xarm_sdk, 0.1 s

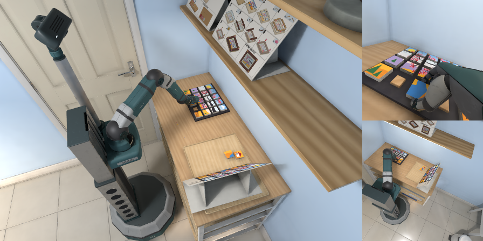R 620 339 29, 2 45 -89, 100 -4 0, 31, tips 15 16 124, 15 79 125, 7 44 67. Base. Camera 178 -784 1227, 19 62 -76, 93 -35 -6
arm.set_servo_cartesian([619.5, 338.5, 28.9, -180.0, -26.5, 87.6])
arm.set_gripper_position(270)
arm.move_thumb(15.0, 15.8, 124.1)
arm.move_index(15.1, 79.1, 125.4)
arm.move_middle(6.6, 43.7, 66.7)
base.move(0.0, 0.0, 0.0)

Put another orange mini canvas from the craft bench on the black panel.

arm.set_servo_cartesian([619.4, 331.9, 30.3, -180.0, -26.5, 87.3])
arm.set_gripper_position(306)
arm.move_thumb(15.0, 12.3, 124.2)
arm.move_index(15.2, 80.9, 125.4)
arm.move_middle(6.5, 43.7, 66.6)
base.move(0.1, 0.0, 0.0)
